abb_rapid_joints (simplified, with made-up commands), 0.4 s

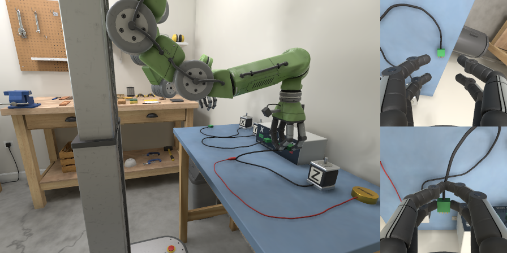R joints 3 -30 70 65 135 126 43, 454 -215 116, 6 -1 -100, 0 100 -1, 0, tips 18 -2 146, 18 7 147, -18 16 145, -18 -17 145. L joints 29 -10 31 98 125 142 23, 424 387 135, 14 8 -99, -29 96 4, 43, tips 18 30 146, 18 -30 146, -18 -30 147, -18 30 147. Torso joints 840. Base. Camera -14 -683 350, 28 92 -29, 96 -29 2
T_ROB_R: MoveAbsJ [2.5,-29.7,69.6,64.8,135.2,125.9,43.2], v10, fine, tool0;
T_ROB_R: g_MoveTo 0.0;
T_ROB_R: Set_thumb [18.2,-1.7,146.2];
T_ROB_R: Set_index [18.4,7.2,147.0];
T_ROB_R: Set_middle [-18.4,15.8,145.0];
T_ROB_R: Set_ring [-18.4,-16.5,145.4];
T_ROB_L: MoveAbsJ [28.8,-9.8,31.2,97.8,124.6,141.7,22.9], v10, fine, tool0;
T_ROB_L: g_MoveTo 43.5;
T_ROB_L: Set_thumb [18.5,29.9,146.3];
T_ROB_L: Set_index [18.4,-29.6,146.3];
T_ROB_L: Set_middle [-18.4,-29.8,146.8];
T_ROB_L: Set_ring [-18.4,30.1,146.7];
Set_torso [839.9];
Set_base [0.0,0.0,0.0];

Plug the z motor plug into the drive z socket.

T_ROB_R: MoveAbsJ [-11.5,-23.2,62.8,66.4,138.1,121.2,59.8], v300, fine, tool0;
T_ROB_R: Set_thumb [18.1,41.8,105.3];
T_ROB_R: Set_index [18.4,-48.7,84.1];
T_ROB_R: Set_middle [-18.4,-39.2,94.0];
T_ROB_R: Set_ring [-18.4,39.2,93.0];
T_ROB_L: MoveAbsJ [28.8,-9.7,31.1,97.7,124.7,141.6,22.9], v10, fine, tool0;
T_ROB_L: g_MoveTo 43.7;
T_ROB_L: Set_thumb [18.4,29.9,146.3];
T_ROB_L: Set_index [18.4,-29.4,146.2];
T_ROB_L: Set_middle [-18.4,-29.7,146.9];
T_ROB_L: Set_ring [-18.4,30.6,146.5];
Set_base [0.1,0.0,0.0];
